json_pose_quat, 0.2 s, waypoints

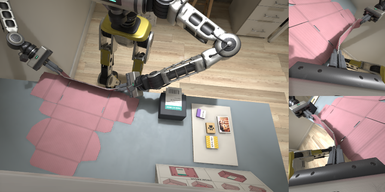R 363 -194 875, 11 80 -60, 83 -40 -38, 2. L 355 117 875, 16 -79 -60, -81 -45 38, 2. Base. Camera 657 304 1586, -39 -7 -92, -30 95 5
{"right": {"position": [0.363, -0.194, 0.875], "rotation": [0.369, -0.797, -0.404, -0.257], "gripper": 0.002}, "left": {"position": [0.355, 0.117, 0.875], "rotation": [0.360, 0.810, -0.378, 0.268], "gripper": 0.002}, "base": [0.000, 0.000, 0.000]}

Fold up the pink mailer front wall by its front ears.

{"right": {"position": [0.355, -0.198, 0.874], "rotation": [0.383, -0.744, -0.458, -0.300], "gripper": 0.000}, "left": {"position": [0.349, 0.118, 0.874], "rotation": [0.379, 0.754, -0.439, 0.308], "gripper": 0.000}}
